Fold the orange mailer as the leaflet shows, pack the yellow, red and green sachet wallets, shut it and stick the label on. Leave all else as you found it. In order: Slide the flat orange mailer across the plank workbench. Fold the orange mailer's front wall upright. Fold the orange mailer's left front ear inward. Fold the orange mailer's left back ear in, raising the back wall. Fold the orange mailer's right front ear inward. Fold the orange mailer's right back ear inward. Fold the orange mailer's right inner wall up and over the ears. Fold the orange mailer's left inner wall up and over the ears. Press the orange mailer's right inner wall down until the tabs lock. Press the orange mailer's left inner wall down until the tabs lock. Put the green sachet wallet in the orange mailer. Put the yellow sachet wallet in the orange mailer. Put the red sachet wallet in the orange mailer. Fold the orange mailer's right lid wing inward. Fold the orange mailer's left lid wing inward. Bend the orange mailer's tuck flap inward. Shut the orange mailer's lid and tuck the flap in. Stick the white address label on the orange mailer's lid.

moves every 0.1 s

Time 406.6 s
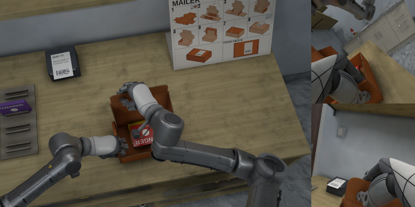C565 R468765375444577531480452585000t518545633i526560636m507557635r488555631e579770311 L462813341530595507407530478004t517461634i520441635m506441635r488439631e368773267

R501506497519500504500t492526488i495481491 Lt500469486
R501507497519500505500t492526488i494484493r501497499 Lt500470486
R501509498519500505500t492526488i494482492e491536466 L500503499t499470486
R501511498519500504500t492525488i497478490 Lt499470486
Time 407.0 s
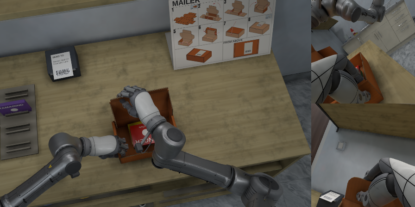C565 R468766374440565547483433572000t518546633i524560636m507557635r489555631e577783299 L462813341530595507407530478004t517461633i520441635m507441635r488439631e368773267

R501512498519500505500t492525489 Lt499470486
R501512499519500505500t492524489i498476489m499491495r500496498 L500504499t499470486
R501514499518501505500t492524489 Lt498470486
R500515499517501505500t492524489i497477489m499490495 Lt498470486
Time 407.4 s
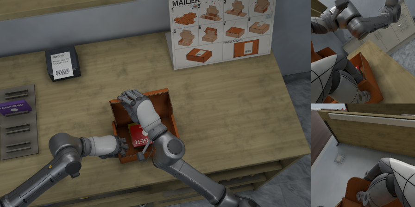C565 R468768374437544564489413548000t518546633i526560636m507558635r489556631e565800280 L462813341530595507407530478004t517461633i520442635m506441635r488439631e368773267

R500517499511500502500t492524489i496480491 Lt498470486
R500514500505500500500t492524489 Lt498470486
Rt492525489i494484493 Lt497470487i500521491m499512494
R500505501t492527487i492490495 L500504499t497470487r500504499
